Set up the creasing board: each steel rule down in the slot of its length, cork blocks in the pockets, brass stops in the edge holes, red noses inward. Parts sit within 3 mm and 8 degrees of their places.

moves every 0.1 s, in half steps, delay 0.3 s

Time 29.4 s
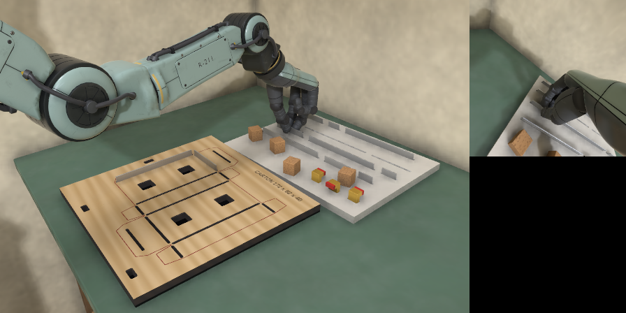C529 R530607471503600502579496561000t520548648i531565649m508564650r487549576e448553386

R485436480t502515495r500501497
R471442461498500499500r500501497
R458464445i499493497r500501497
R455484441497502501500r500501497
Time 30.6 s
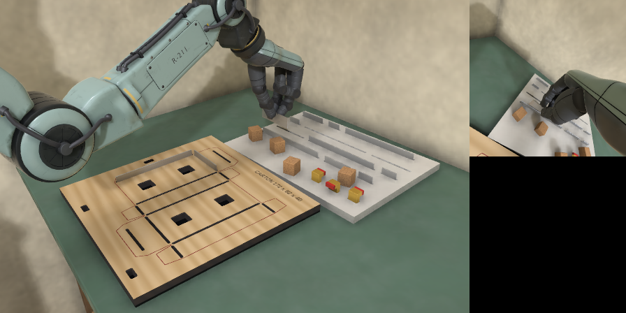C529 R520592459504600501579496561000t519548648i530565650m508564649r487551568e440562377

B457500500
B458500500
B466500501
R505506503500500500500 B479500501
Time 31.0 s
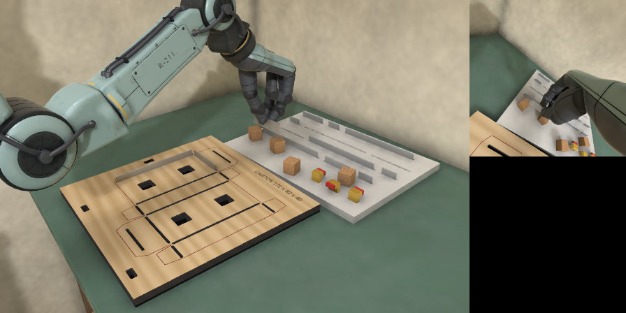C529 R514593453503600501579497561000t519548648i530565650m508564649r487551568e434562371

hold
hold
hold
hold
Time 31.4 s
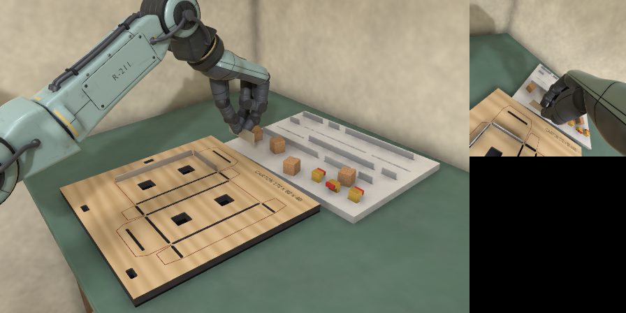C529 R502591441504600502579496561000t519548648i530565650m508564649r487551568e423563360

hold
R488496485
R480498469
R467500452498502499500
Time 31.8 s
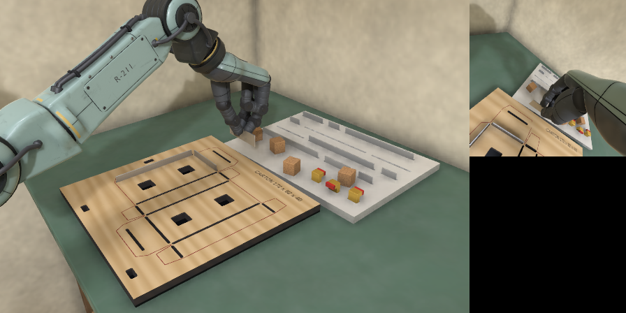C529 R503592442504600501579496561000t519548648i530565650m508564649r487551568e423563360

R456498437
R448500427498502499500
R445500420497502498500
R445502420497502498500
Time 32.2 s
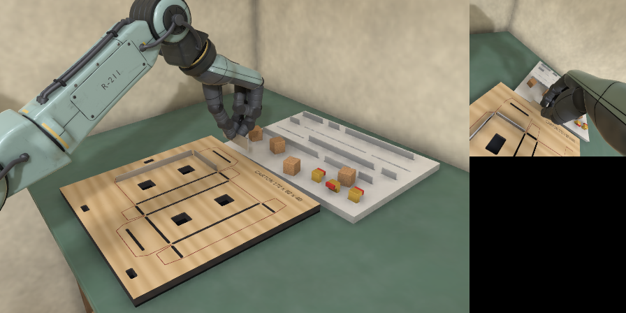C529 R498592434505600501580496560000t520548648i530565650m508564649r487551568e417569352

R445502420496502499500t501515495r500501500
R444502419496502499500
R444502419
R444502419497502501500
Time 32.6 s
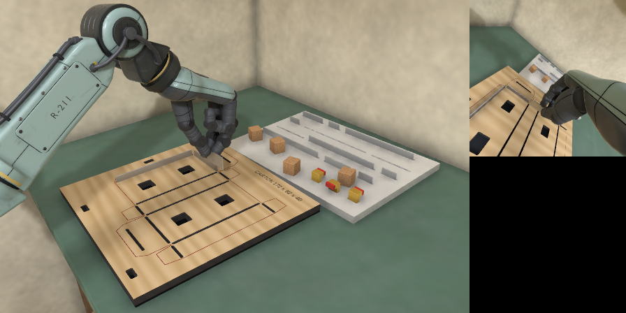C529 R487592418507600500580494559000t520548648i530565650m508564649r487551568e408575342

R446508423496504499500
R454522433
R464534447498502499500
R478540471
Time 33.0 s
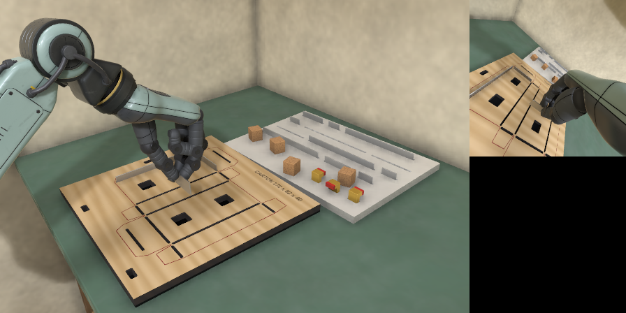C529 R475592400508600499581494558000t519548648i530565650m508564649r487552568e395581329

R494536491497500501500
R500522500
hold
hold
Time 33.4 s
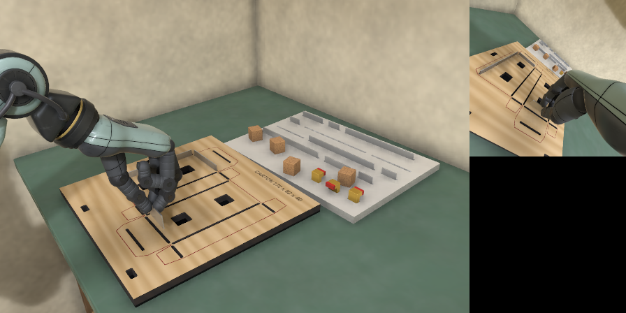C529 R467598389510599498582493557000t519548648i530565650m508564649r487552568e383583318

hold
hold
R503506502500496500500
R505510503499492502500
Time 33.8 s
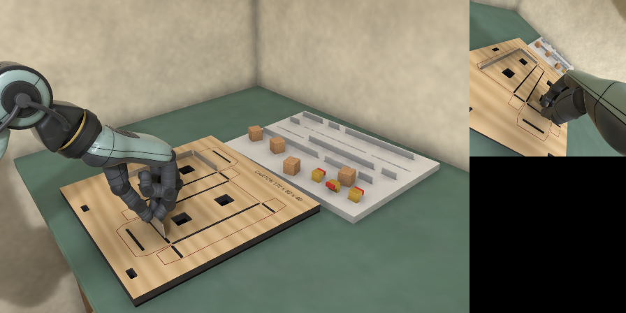C529 R467601389509600497582494557000t519548648i530565650m508564649r487552568e382583317

R503510502
R502508504
R499508504
R497506505
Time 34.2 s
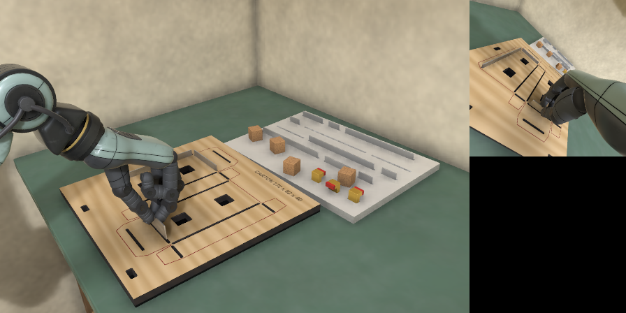C529 R468602389509600497580495559000t519548648i530565650m508564649r487552568e383583318

R497506501505500503500
R499506497508500506500
hold
R500502500
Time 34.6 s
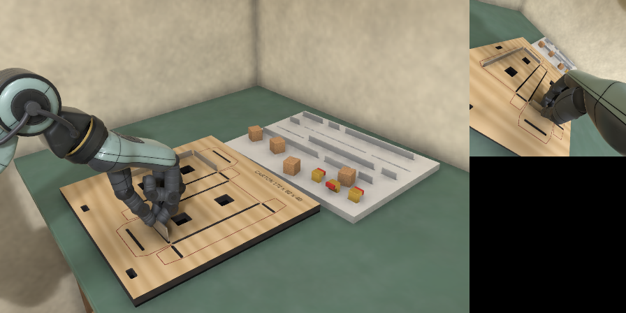C529 R468604390509600497580495560000t519548648i530565650m508564649r487552568e383583318

hold
R500500500
R500500500502500501500t500511496i499495498m500495498
R501504498503500502500t500504499i500498499m500498499
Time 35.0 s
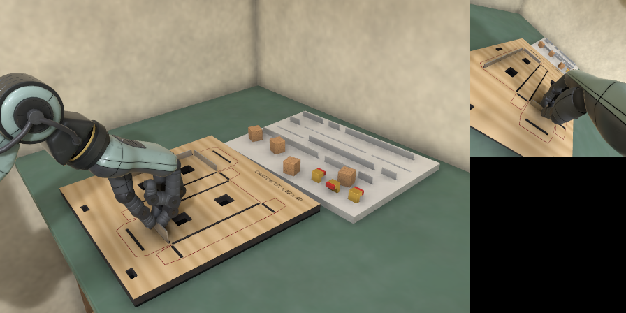C529 R468605389506600500580495560000t519548648i530565650m508564649r487552568e382583317

R502508497505500503500t500499500i500501500m500501500
R501508498
R501506498502500501500t500499500i500501500m500501500
Ri500501500
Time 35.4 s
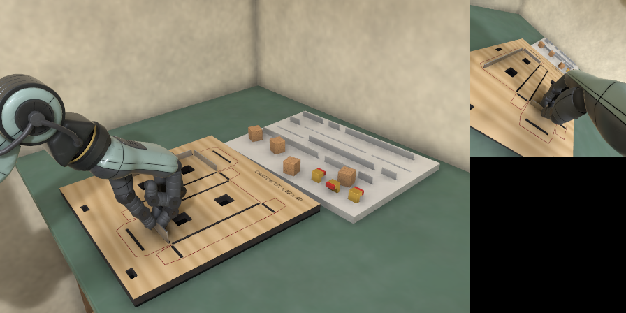C529 R468605389505600501580495560000t519548648i530565650m508564650r487552568e382583317

Rt500497500i500503500m500503500
Rt500492500i500507500m500508500r500499503
Rt500490500i500507500r500497507
Rt500490500i500504500r500497508
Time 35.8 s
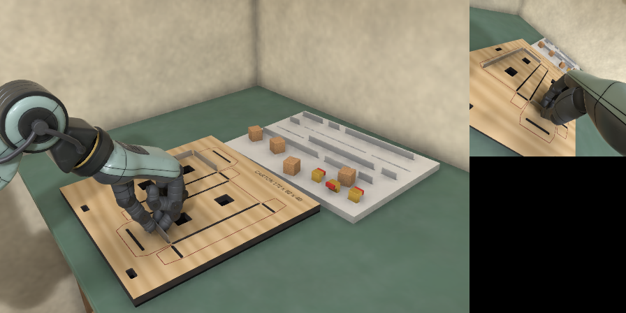C529 R468606389504600503580495560001t519546649i531567650m508566650r487552568e381583316

Rt500491500r500498508
R500498500
R500480500r500500503
R505462503t500500501r500500502
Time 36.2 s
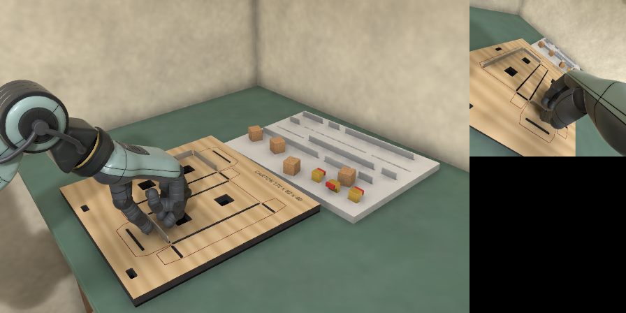C529 R468606389504600503580495559015t520540648i530573650m508573650r487549574e381583316

R530454516t500504501
R558458529
R579474541
R589490548500498500500t500502500
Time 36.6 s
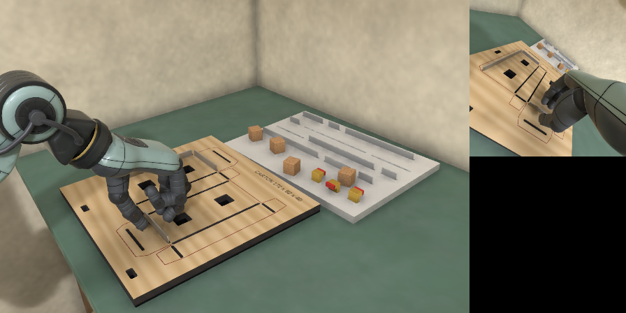C529 R468602389504600503580495559021t519534648i530573650m508574650r487548579e383583318

R592496550500498500500
R593496548
R594498546
R595500549501500498500
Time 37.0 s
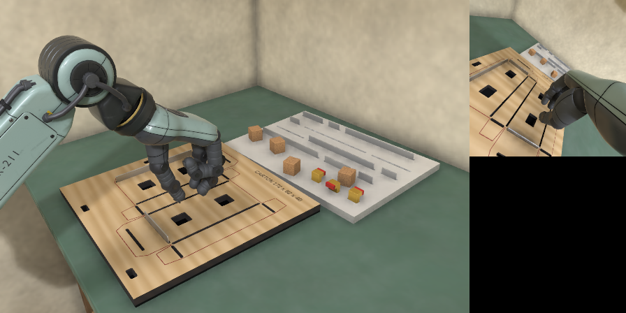C529 R484596398504600503580495560016t520538649i530573650m508574650r487548580e399580329

R595500549
R593500548501500498500
R593498548
R591498547
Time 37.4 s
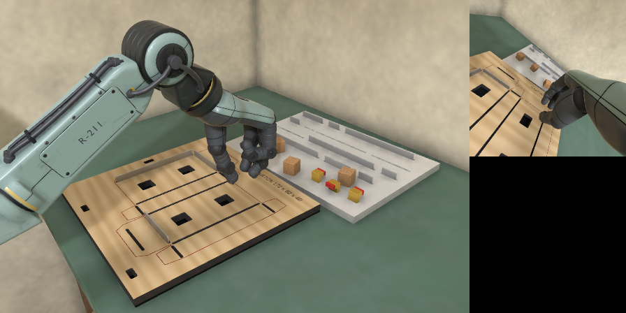C529 R505596408503600502580497560016t520539649i530573650m508574650r487548580e417573340

R584500544501498498500
R577500540
R568500536
R556500531
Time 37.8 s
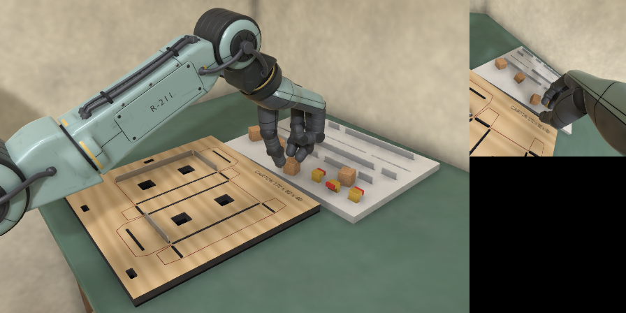C529 R525596419502600502579497561016t520539649i530573650m508574650r487548580e434561350

R551502527
R542508523
R529516517
R516518508
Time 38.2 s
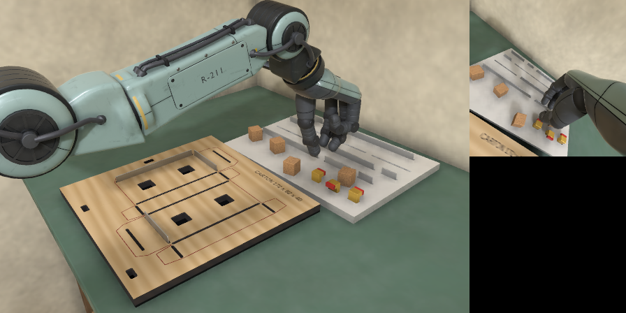C529 R541596427502600502579498561016t520539649i530573650m508574650r487548580e447547358

hold
hold
hold
R500532500t500504500i500498501m500496500
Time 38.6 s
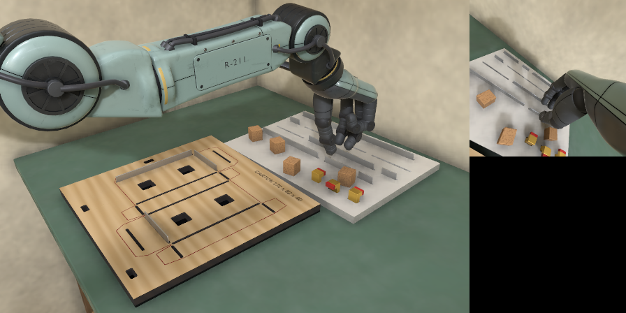C529 R548598431502600502579497561016t520539649i530573650m508574650r487548580e453537362

R502558501t500506500i500496501m500495500
R500542500i500495500m500495500
R500512500t500506500i500493500m500495500
Rt500505500i500493500m500495500
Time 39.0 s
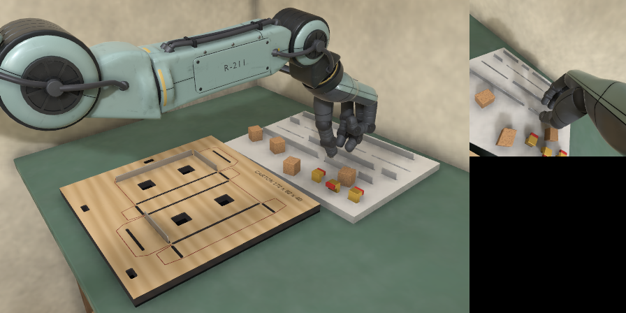C529 R548601431503600502579496561015t520539649i530573650m508573650r487548580e453537362

Rt500506500i500494500m500495500
Rt500502499i500497499m500499499
Rt500506497i499497498m500498498r500500499
R500502500t501510496i499496498m500497498r500500496
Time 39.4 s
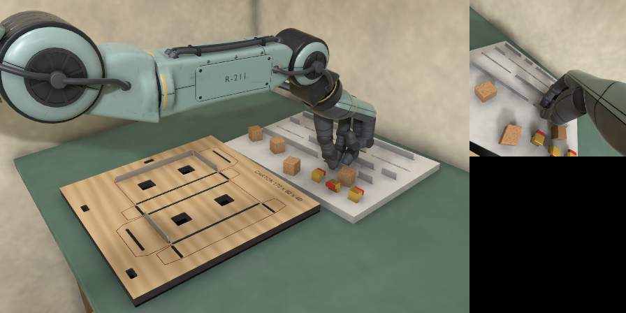C529 R548606431503600502579496561001t520546649i531566651m508567650r487548580e454536362

Rt501511496i499495498m500496498
Rr500500496
Rr500500497
Rr500500497
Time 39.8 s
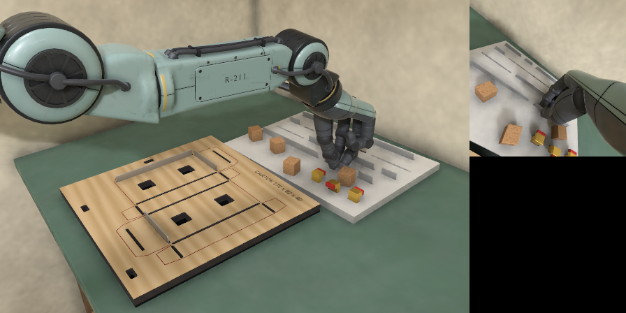C529 R548607431503600502579496561000t520547648i531565650m508565649r487548578e454536362

R500488500t501514495i498492497m499494497r500500497
R500468500t501515495r500501497
R492456497i498491497m499493497r500501497
R482452490498500499500t502515495i498492497r500501497
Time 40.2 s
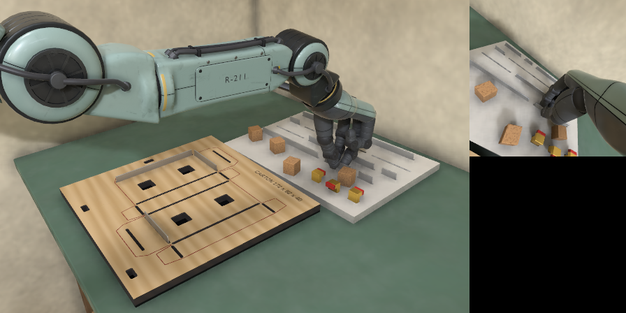C529 R548606431503600502579496561000t520548648i531565650m509565649r487548573e453536362

R471454485r500501497
R463460483
R452478475498502499500r500502499
R441490470
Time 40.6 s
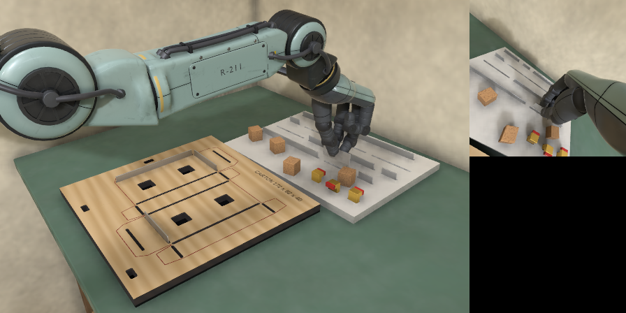C529 R545597430504600502579496561000t520548648i531564650m508565649r487549570e449543359

R432496464
R423498460497500501500
R416502456497502501500
R410502454497502501500
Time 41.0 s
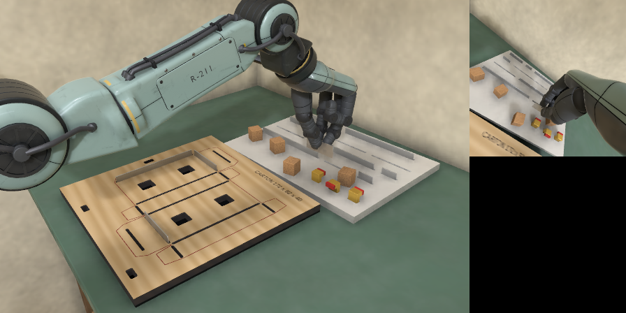C529 R536592425505600502580495560000t520548648i531564650m508565649r487551568e441553355

R405504451496500499500
R402504449496500499500
R400502447497502501500
R402502449497502501500
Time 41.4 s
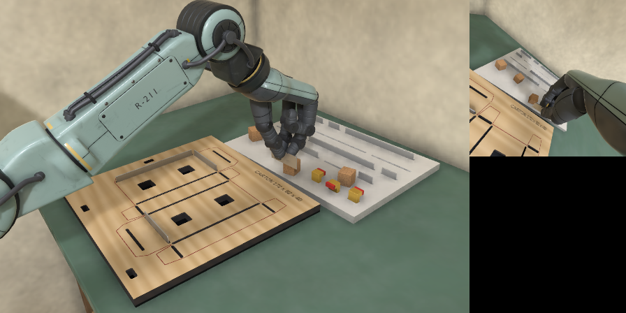C529 R518592415507600501580494559000t520548648i531564650m508565649r487551568e426567347

R402504449496502499500
R404504450
R402502449496502502500
R402502449496502499500
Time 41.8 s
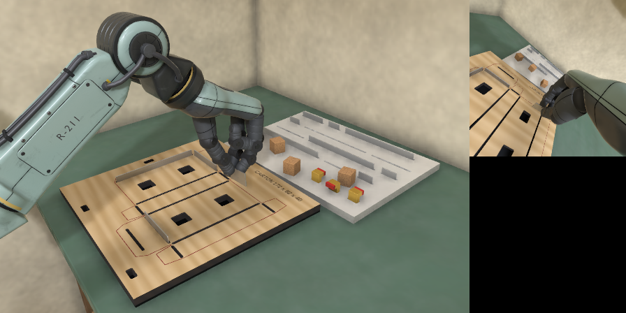C529 R496592403509600500581493559000t520548648i531564650m508565649r487551568e409577337

R404506450
R412520455497500501500
R426536463497502501500
R457544478
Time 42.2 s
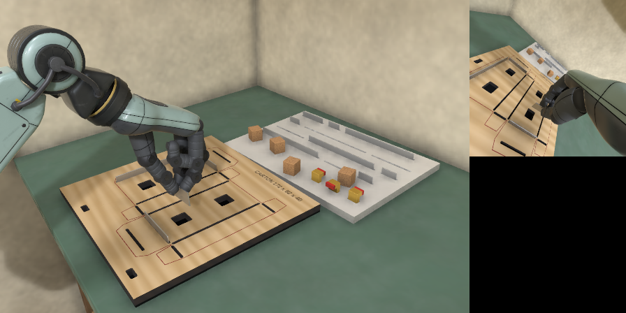C529 R475592392511599497581493557000t520548648i531564650m508565649r487551568e391582324

R486542493
R500526500
R502508501499500502500
hold
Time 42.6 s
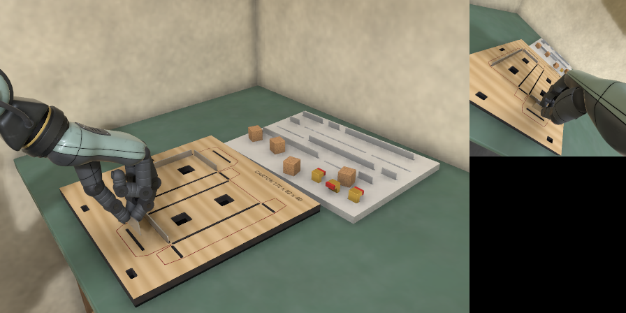C529 R460598383512599496582493557000t520548648i531564650m508565649r487551568e376582311

hold
R500502500499502502500
R503506502499506502500
R505510503
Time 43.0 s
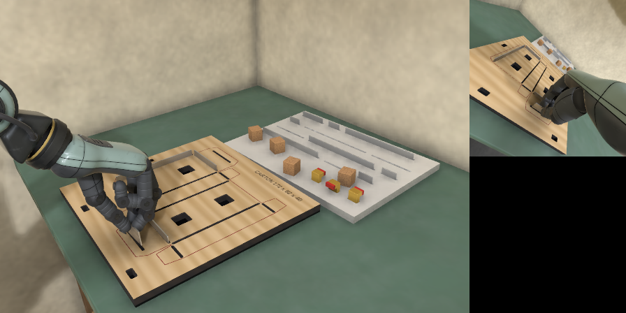C529 R460602383511599496582494557000t520548648i531564650m508565649r487551568e375582311

R503510502
R499506502
R496504502
R497506501505500503500
